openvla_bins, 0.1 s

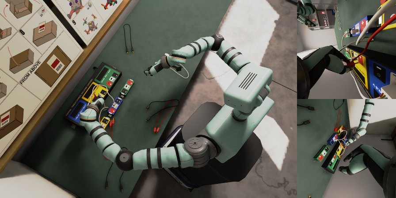R -5 -156 1271, -53 -14 84, -68 66 -32, 10, tips 12 23 105, 13 56 106, 6 36 62. L -295 -1 1321, -47 -32 82, -80 55 -24, 1, tips 12 -30 104, 13 -49 106, 5 -38 53. Base. Camera 1333, 8 -37 -93

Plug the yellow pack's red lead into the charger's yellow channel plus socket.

128 128 128 128 128 128 34 128 128 128 128 128 128 128 128 128 128 128 128 131 129 128 0 128 128 128 128 128 128 128 128 128 128 128 128
